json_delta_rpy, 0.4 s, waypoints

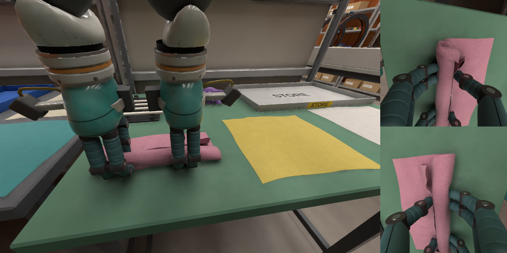R 394 -28 22, 13 1 -99, -99 -5 -13, 25, tips 0 -26 146, 12 17 147, -12 16 147. L 391 80 23, 13 1 -99, 99 5 13, 25, tips 0 25 146, 12 -16 147, -12 -17 148. Base. Head -9 31. Camera 197 -13 201, 84 -13 -52, -15 -99 0

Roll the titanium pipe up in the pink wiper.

{"right": {"position": {"x": 2.5, "y": -0.4, "z": 1.7}, "rotation": {"roll": -0.1, "pitch": 3.1, "yaw": 0.0}, "grip": 0.08, "thumb": {"thumb_x": 0.0, "thumb_y": 14.7, "thumb_z": -4.9}, "index": {"index_x": 0.0, "index_y": -10.0, "index_z": -3.9}, "middle": {"middle_x": 0.0, "middle_y": -11.0, "middle_z": -3.9}}, "left": {"position": {"x": 2.5, "y": -0.4, "z": 1.1}, "rotation": {"roll": 0.0, "pitch": 3.0, "yaw": 0.0}, "grip": 0.07, "thumb": {"thumb_x": 0.0, "thumb_y": -14.9, "thumb_z": -4.9}, "index": {"index_x": 0.0, "index_y": 10.8, "index_z": -3.8}, "middle": {"middle_x": 0.0, "middle_y": 10.9, "middle_z": -3.9}}, "base": {"forward": -0.1, "left": -0.1, "turn_left": 0.0}}
